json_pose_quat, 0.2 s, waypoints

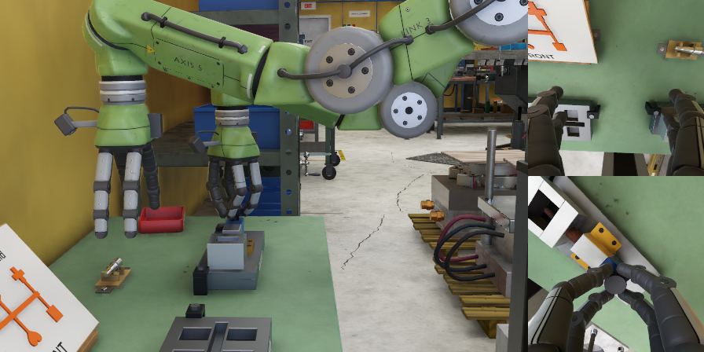R 409 -204 92, 0 1 -100, 70 -72 -1, 4, tips 18 -11 147, 18 9 148, -18 9 147, -18 -10 148. L 529 69 152, 0 0 -100, 0 -100 0, 126, tips 18 74 147, 18 -74 147, -18 -74 147, -18 74 147. Base. Camera 323 885 353, 3 -98 -18, -100 -3 -2
{"right": {"position": [0.409, -0.204, 0.092], "rotation": [0.005, -0.927, -0.376, -0.002], "gripper": 0.004, "thumb": [0.018, -0.011, 0.147], "index": [0.018, 0.009, 0.148], "middle": [-0.018, 0.009, 0.147], "ring": [-0.018, -0.010, 0.148]}, "left": {"position": [0.529, 0.069, 0.152], "rotation": [0.000, -1.000, 0.000, 0.001], "gripper": 0.126, "thumb": [0.018, 0.074, 0.147], "index": [0.018, -0.074, 0.147], "middle": [-0.018, -0.074, 0.147], "ring": [-0.018, 0.074, 0.147]}, "base": [0.000, 0.000, 0.000]}

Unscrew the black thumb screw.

{"right": {"position": [0.409, -0.204, 0.091], "rotation": [0.004, -0.866, -0.500, -0.002], "gripper": 0.000, "thumb": [0.018, -0.003, 0.144], "index": [0.018, -0.004, 0.142], "middle": [-0.018, 0.000, 0.142], "ring": [-0.018, 0.003, 0.142]}, "left": {"rotation": [0.000, -1.000, 0.000, 0.000]}}
